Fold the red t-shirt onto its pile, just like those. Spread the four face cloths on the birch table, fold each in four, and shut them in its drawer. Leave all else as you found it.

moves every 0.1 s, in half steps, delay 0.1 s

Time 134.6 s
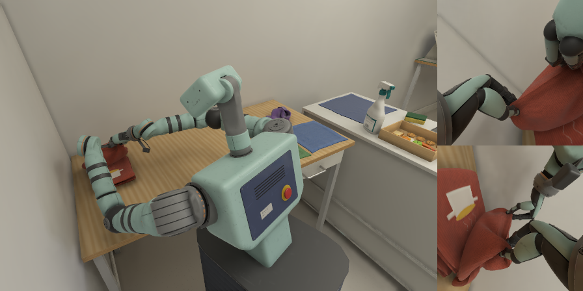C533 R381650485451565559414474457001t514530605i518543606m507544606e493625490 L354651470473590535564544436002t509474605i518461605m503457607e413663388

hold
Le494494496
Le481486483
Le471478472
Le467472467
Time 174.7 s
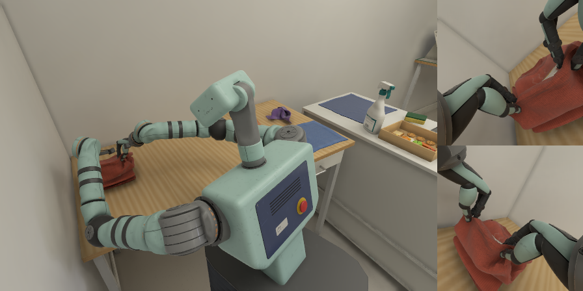C533 R390655466463592485424479562003t513530604i518543606m504549603e497628472 L366655450489599512566516427001t513472606i518458605m502459605e411651367

R503486505 L500486504
hold
hold
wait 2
R501484506504498503500 L499484507504500505500
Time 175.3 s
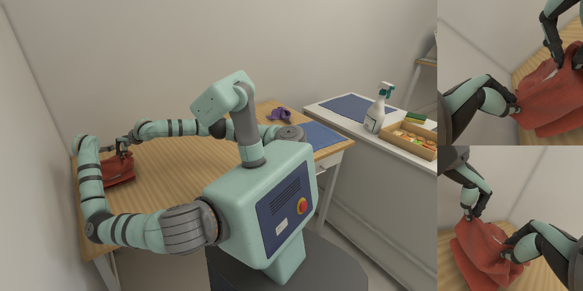C533 R389653467462592487424477561003t513530604i518543606m504549603e497626472 L365653451488599512567517427001t513472606i518458605m502459605e411650368

R496472515510496506500 L494472516508500507500
R495464518512494507500 L492466521508500507500
R494460520513494509500 L491462522509500509500
R493456523514496511500 L489458523511498510500
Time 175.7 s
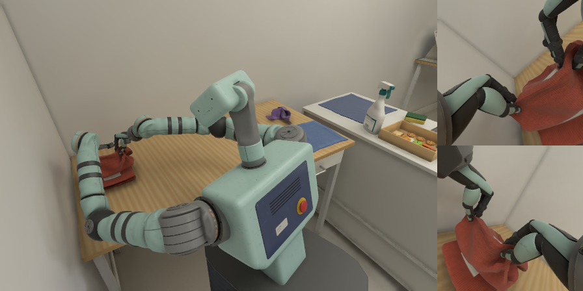C533 R388648469459591491423471557003t513530604i518543606m504549603e497624472 L363649454484597517566523428001t513472606i518458605m502459605e411647370

R491454524515496513500 L488454526512498512500
R491454524515494513500 L489454527512498512500
R492454526518494514500 L489454527512500512500
R492454526518494516500 L489452527514500511500
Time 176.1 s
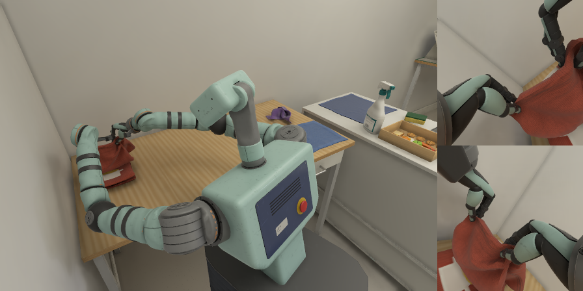C533 R384639475452587499424459550003t513530604i518543606m504549603e497621473 L359640460477594525565534432001t513472606i518458605m502459605e411643374

R490456525518494516500e496482497 L490454525514498511500
R490456527517496516500 L490456525514498511500
R492456526517496516500 L490456525514500511500
R493460523516496515500 L491458522514500511500
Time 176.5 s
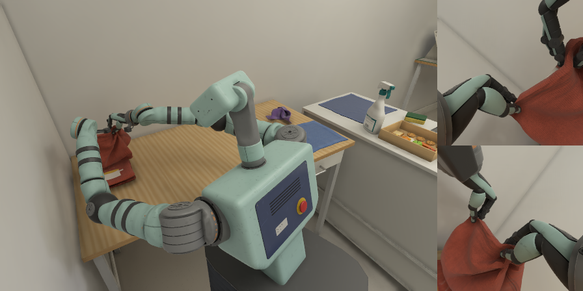C533 R381629482442581509428444541003t513530604i518543606m504549603e498617473 L356630467469589534562546436001t513472606i518458605m502459605e411638378

R494462520514496516500 L492460520513500509500
R493464519514498516500 L492464520513500509500
R495468518514498516500 L493466519513500509500
R497472517513498514500 L494470516512500507500
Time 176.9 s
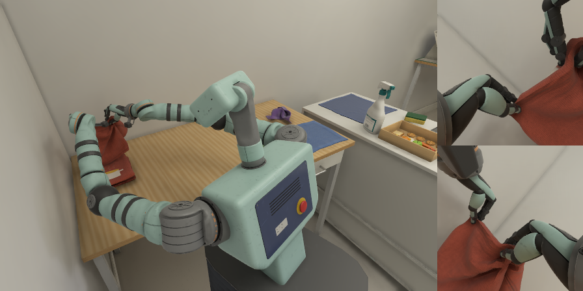C533 R378621487433572516434432532003t513530604i518543606m504549603e497615472 L353622472463583542558556441001t513472606i518458605m502459605e412634381

R497474517511498515500 L496474515510500506500
R498478514509500514500 L498476510509500505500
R500484509507500510500 L499478507508502503500
R504488503
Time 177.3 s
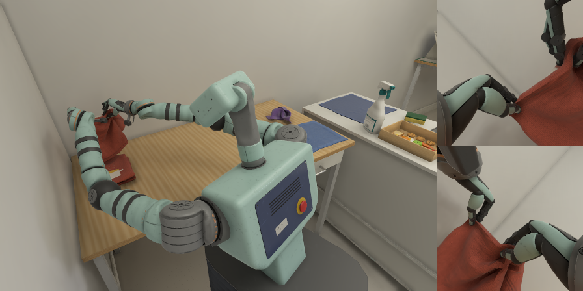C533 R376616491426564521441423525003t513530604i518543606m504549603e496616470 L351616476460578549555563445001t513472606i518458605m502459605e412631383

L503494501501500502500
R506496499501500502500
hold
hold
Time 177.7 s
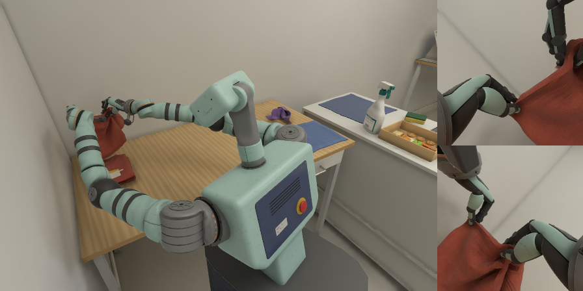C533 R375614492424561522443421523003t513530604i518543606m504549603e495616469 L350615477459576550554564446001t513472606i518458605m502459605e413630384

hold
hold
R509498496 L505496496
hold
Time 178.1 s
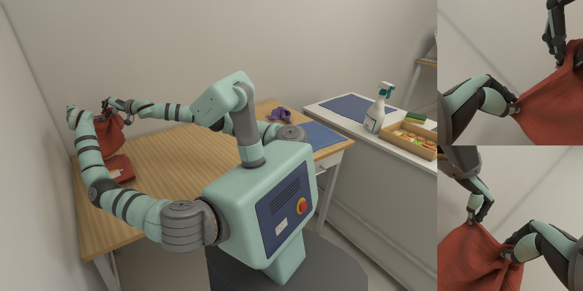C533 R375615492424561522443421523003t513530604i518543606m504549603e495616469 L350615477459576550554564446001t513472606i518458605m502459605e413630384

R510498498 L505496497
R508498498
hold
hold
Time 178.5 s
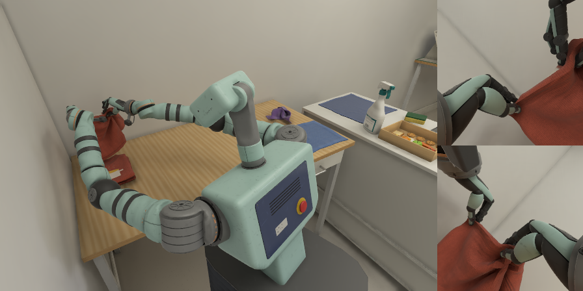C533 R376615492424561522443421523003t513530604i518543606m504549603e496616470 L350615476459576550554564446001t513472606i518458605m502459605e412631384

B504499500
B514496500
B525492501
B530491501
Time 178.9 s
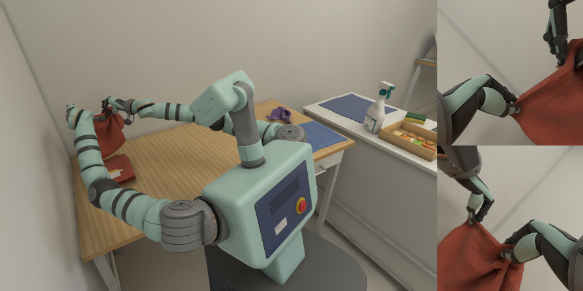C533 R375614493424561522443421523003t513530604i518543606m504549603e494616472 L350614477459576551554565447001t513472606i518458605m502459605e411630386

B527492501
B516495500
hold
hold
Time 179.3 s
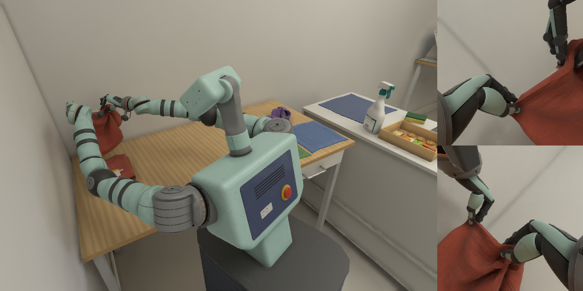C533 R367617506424562521443422524003t513530604i518543606m504549603e489616483 L342617490460577549555564446001t513472606i518458605m502459605e406631396

hold
hold
hold
hold
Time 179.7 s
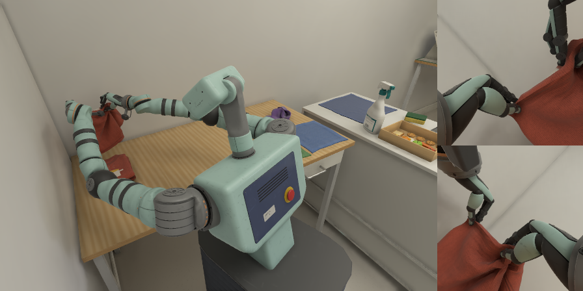C533 R369614503424561522443421523003t513530604i518543606m504549603e489616482 L344615487459576550554565446001t513472606i518458605m502459605e406631396

hold
hold
hold
hold
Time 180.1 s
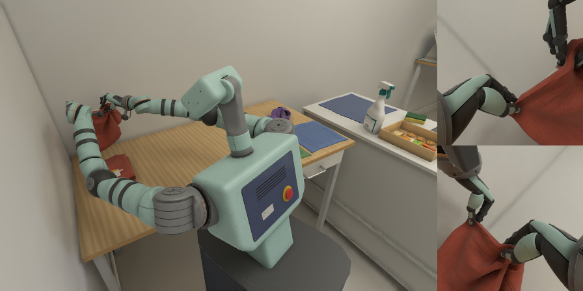C533 R369615504424561522443421523003t513530604i518543606m504549603e489616482 L344615488459576550554564446001t513472606i518458605m502459605e406631396

R504498500
hold
hold
L505494497
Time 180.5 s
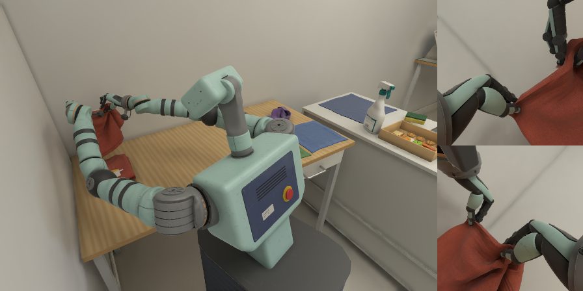C533 R369615504424561522443421523003t513530604i518543606m504549603e489616482 L343615488459576550555564446001t513472606i518458605m502459605e406631396

hold
hold
hold
hold
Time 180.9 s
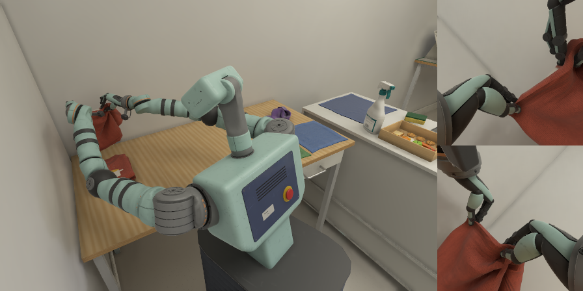C533 R369615504424561522443421523003t513530604i518543606m504549603e489616482 L344615488459576550555564446001t513472606i518458605m502459605e406631396

hold
hold
hold
hold
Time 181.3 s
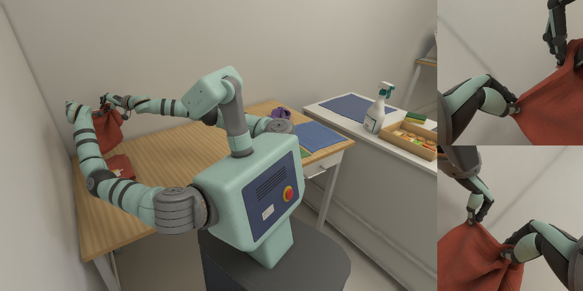C533 R369615504424561522443421523003t513530604i518543606m504549603e489616482 L344615488459576550555564446001t513472606i518458605m502459605e406631396

hold
hold
hold
hold
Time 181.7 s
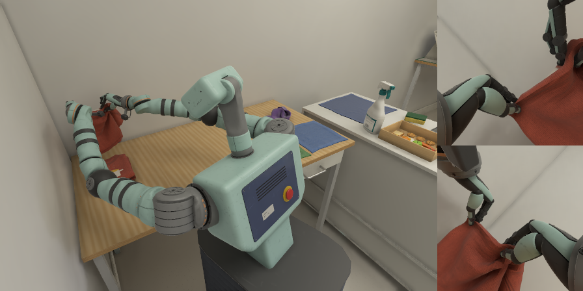C533 R369615504424561522443421523003t513530604i518543606m504549603e489616482 L344615488459576550555564446001t513472606i518458605m502459605e406631396

hold
hold
hold
hold
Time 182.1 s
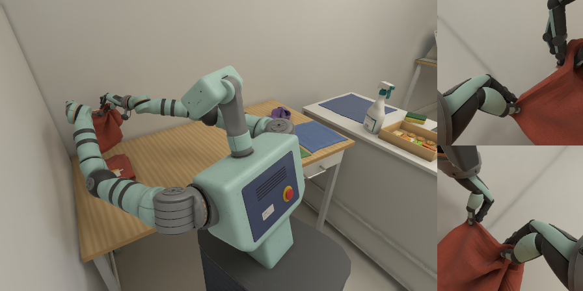C533 R369615504424561522443421523003t513530604i518543606m504549603e489616482 L344615488459576550555564446001t513472606i518458605m502459605e406631396

hold
hold
hold
hold
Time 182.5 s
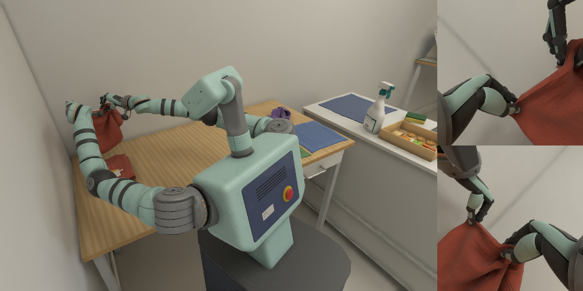C533 R369615504424561522443421523003t513530604i518543606m504549603e489616482 L344615488459576550555564446001t513472606i518458605m502459605e406631396

hold
hold
hold
hold
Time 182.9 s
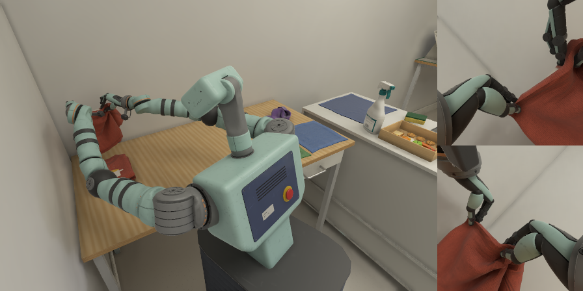C533 R369615504424561522443421523003t513530604i518543606m504549603e489616482 L344615488459576550555564446001t513472606i518458605m502459605e406631396

hold
hold
hold
hold
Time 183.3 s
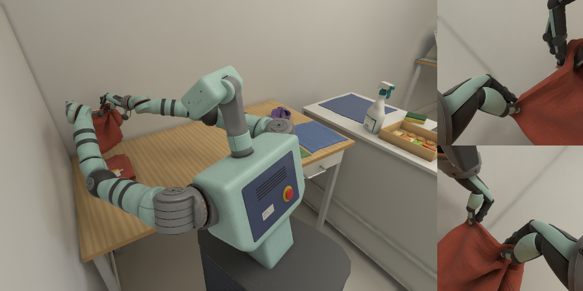C533 R369615504424561522443421523003t513530604i518543606m504549603e489616482 L344615488459576550555564446001t513472606i518458605m502459605e406631396

hold
hold
R506500495497502499500 L503496501
R506504493496502495500 L501496502499500498500
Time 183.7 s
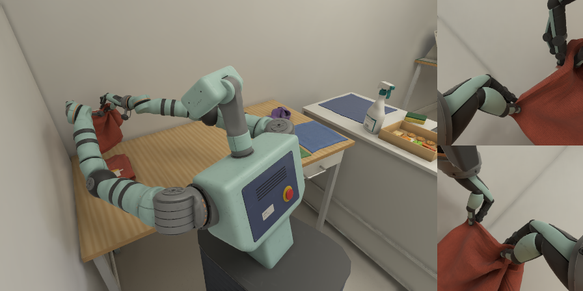C533 R369615504424561522443421523003t513530604i518543606m504549603e489616482 L344615488459576550555564446001t513472606i518458605m502459605e406631396

R505508491495502494500 L499496503497502499500
R505510491493504494500 L499494503497502499500
R504510489490506494500 L498494505498502496500
R504510489490506494500 L498496505
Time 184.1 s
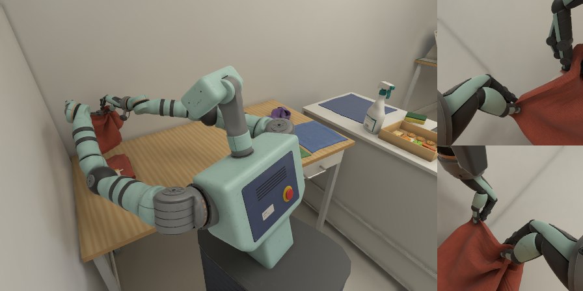C533 R368617502427565520441425528003t513530604i518543606m504549603e488616481 L343615489460578549555563445001t513472606i518458605m502459605e406628397

R504510489490504494500 L498496505497502499500
R505512491490504494500 L498496505496502497500
R505510491490506494500 L500494504
R505510491490506494500 L500496504497502499500
